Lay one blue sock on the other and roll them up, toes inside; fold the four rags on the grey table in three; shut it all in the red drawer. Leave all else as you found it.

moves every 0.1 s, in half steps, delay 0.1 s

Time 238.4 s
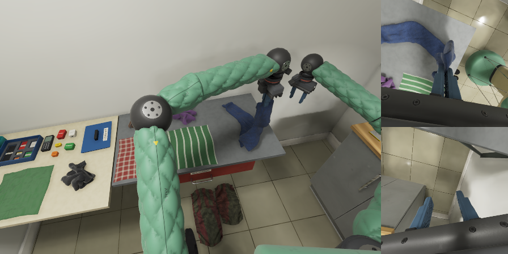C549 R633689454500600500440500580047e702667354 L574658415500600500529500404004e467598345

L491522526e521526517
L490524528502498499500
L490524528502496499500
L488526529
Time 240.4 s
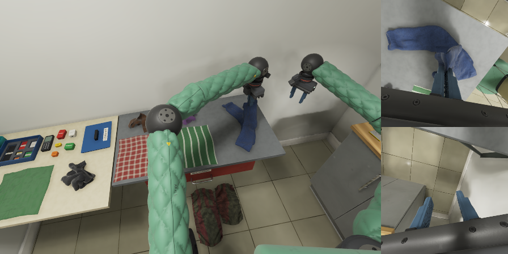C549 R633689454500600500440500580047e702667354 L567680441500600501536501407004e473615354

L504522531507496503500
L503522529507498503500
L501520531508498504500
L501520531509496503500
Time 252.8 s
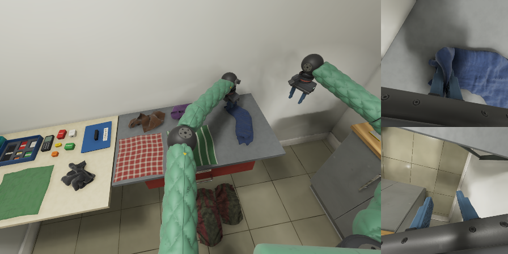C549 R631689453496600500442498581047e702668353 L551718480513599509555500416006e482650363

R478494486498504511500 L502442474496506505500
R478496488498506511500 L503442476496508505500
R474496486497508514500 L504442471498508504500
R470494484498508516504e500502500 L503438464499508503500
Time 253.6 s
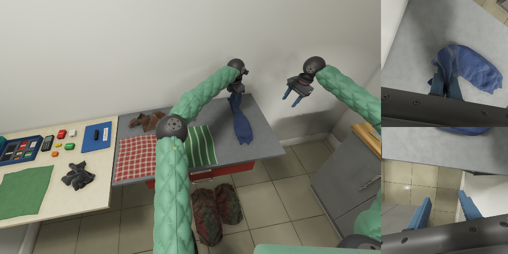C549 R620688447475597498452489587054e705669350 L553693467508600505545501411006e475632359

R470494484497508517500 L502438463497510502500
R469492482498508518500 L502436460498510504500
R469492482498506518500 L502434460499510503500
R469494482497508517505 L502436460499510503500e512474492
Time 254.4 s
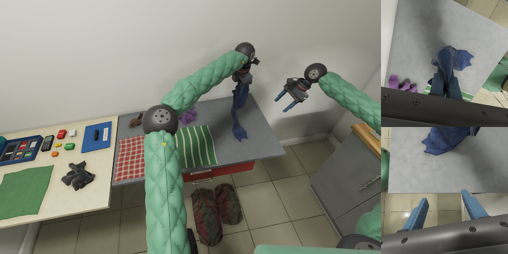C549 R607687441450587499467482593066e709672346 L555666450504600501531500405006e469614353

R463492481497510521500 L499440455499514503500
R463492481497510521503 L501442454499512503500
R466490482497510521500 L502440456499512503500
R466492482497508521503 L500440457498514501500
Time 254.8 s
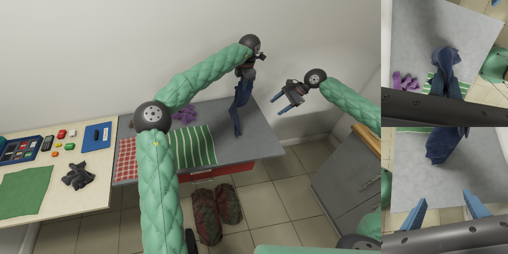C549 R598686437438578501477480595072e711673342 L555654441502600501522501402006e465606349

R463492481497508521500 L501440454497514502500
R463492481498510518503 L500442457499512503500
R463490481497510521500 L499440460499512503500e512478489
R465490480497510521500 L499438462500514500500e512478489
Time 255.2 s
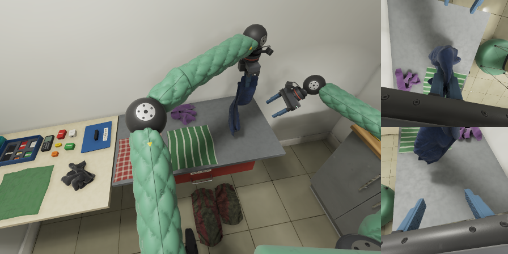C549 R591685434427568504487480597078e713674339 L556642432500600500512500401006e462599345

R465490480497510521500e504506492 L501442466500514500500
R463492481497510521505e504504492 L499442467500514500500
R463492481497510521500 L498442465498514501500
R464490483497510521500 L498440465500514500500
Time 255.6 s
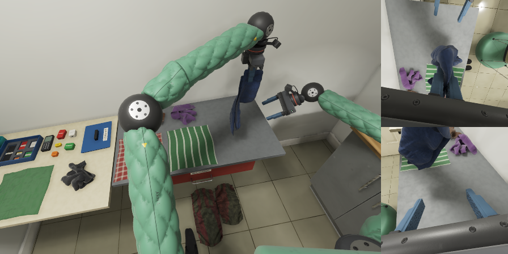C549 R583683430417555509498481598083e715675336 L556629425499600501502501400006e461592341

R466490482497510521500 L501442466499514498500
R469492482496508519500 L499444467499514498500
R481494489499506513500 L498464479500508500500
R491496494501502504503 L499486491
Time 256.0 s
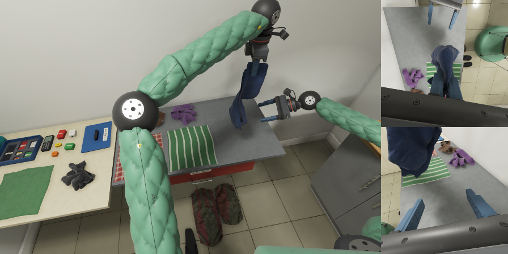C549 R576682426410542514508484598083e717676334 L556617417500600500491500400006e460587337

hold
hold
hold
hold
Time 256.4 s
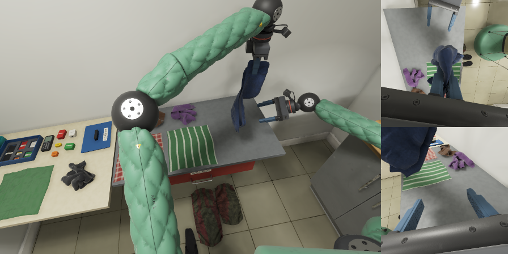C549 R575682426410540515509484598086e717676333 L556615417500600500491500400006e461587337

hold
L498498497500502500500
R499496498
hold
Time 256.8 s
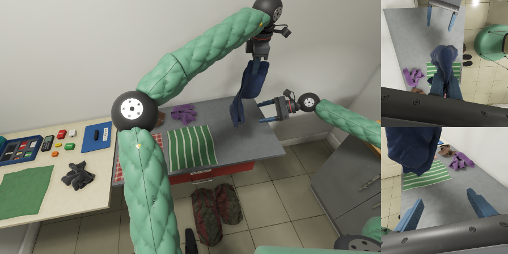C549 R575682426410540515509484598086e717676333 L556615417500600500490500400006e461587337

hold
L498496497
hold
hold
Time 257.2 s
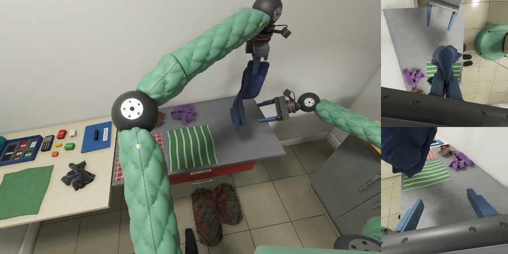C549 R575682426410540515509484598086e717676334 L556615417500600500490500401006e461587337

hold
hold
hold
hold
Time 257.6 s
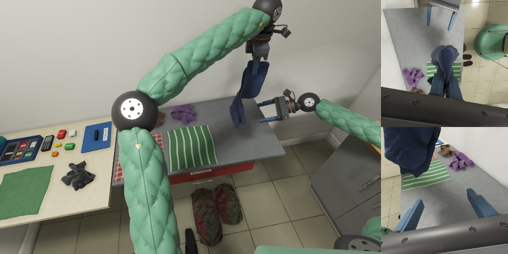C549 R575682426410541515509484598086e717676334 L556615417500600500490500401006e461587337

hold
hold
hold
hold
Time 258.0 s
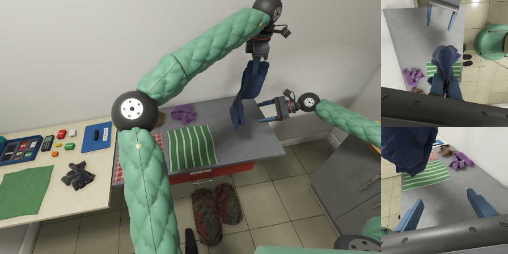C549 R575682426410541515509484598086e717676334 L556615417500600500490500401006e461587337

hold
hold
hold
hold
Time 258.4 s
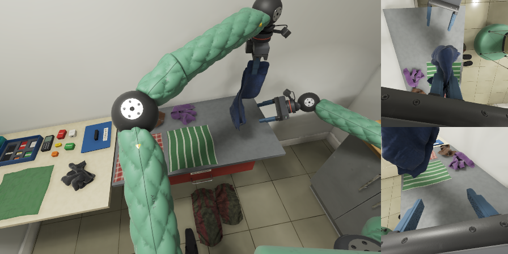C549 R575682426410541515509484598086e717676334 L556615417500600500490500401006e461587337

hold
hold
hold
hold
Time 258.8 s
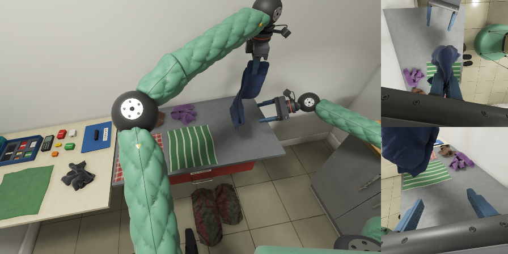C549 R575682426410541515509484598086e717676334 L556615417500600500490500401006e461587337

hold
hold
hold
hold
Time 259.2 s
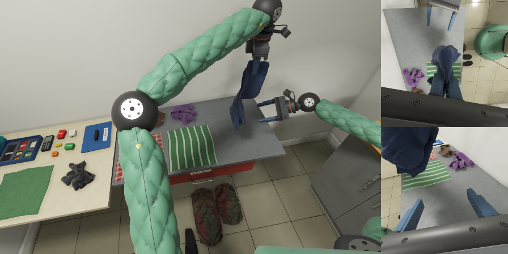C549 R575682426410541515509484598086e717676334 L556615417500600500490500401006e461587337

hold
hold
R498494497 L497494495500512500500
R495492496499502503500 L496492493500524500500
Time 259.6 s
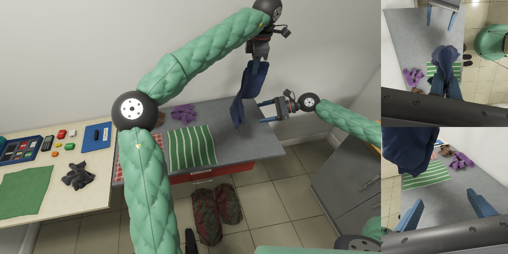C549 R575682426410541515509484598086e717676334 L556615417500600500490500401006e461587337

R494492494501502504500 L496492493500528500500
R494492494501502504500 L496492493500528500500
R494492494499502503500 L496494493500528500500
R494492494499502503500 L496494493500528500500
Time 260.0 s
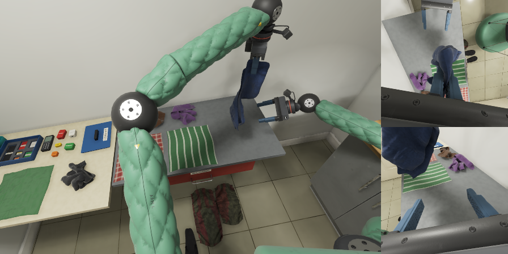C549 R574681425409538516510484598086e717676333 L556614416499600500471500404006e460588338

R495490496501502504500 L496492493500528500500
R495490496499500506500 L496492493500528500500
R494492494498500504500 L496494493500530500500e511512509
R494492494499502503500 L496494493500530500500
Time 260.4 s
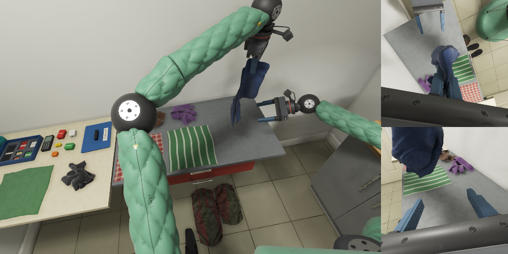C549 R573680425408535516512485598086e717676333 L555613415499600500451500413006e459590339

R494490494501502504500 L497492492500528500500
R494490494 L497492492500526500500
R494492494499502503500 L496492493500528500500
R494492494501502504500 L496492493499528498500e511500502
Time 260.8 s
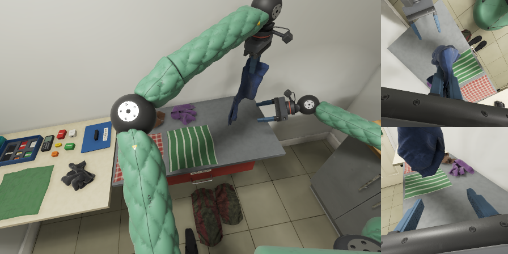C549 R572679424407533517513486598086e717676333 L554613415499600500434500425006e458591339

R493490493501502504500 L496492493499530498500e513486494
R492488491501502504500 L496492491500530500500e511494498
R490488492499502506500 L496494491502530499500
R491490494499502506500 L494494494502530499500
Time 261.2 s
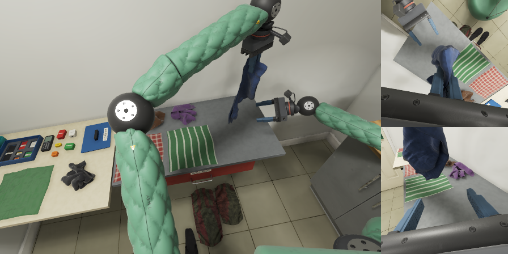C549 R571677423406530519515486598086e718676332 L554612414500600499419500442006e457588337

R491492494499502506500 L494492494500532500500
R490490492499502506500 L496492493500530500500
R489488491501502504500 L496494493500530500500e513498501
R489490491501504504500 L494492492500530500500e514486493
